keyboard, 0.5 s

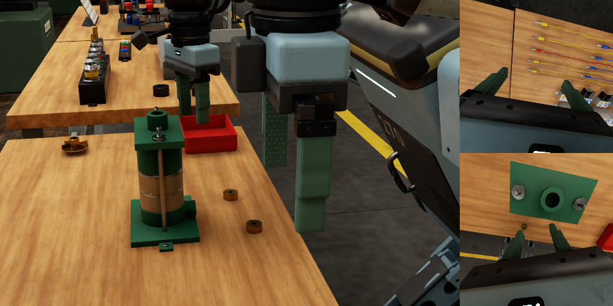R -66 300 954, 1 100 -1, -53 1 85, 51. L 46 189 419, 0 100 0, 13 0 -99, 110. Base. Camera 516, 0 37 93, 100 1 0

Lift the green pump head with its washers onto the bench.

R> a58 r20 w3 e21
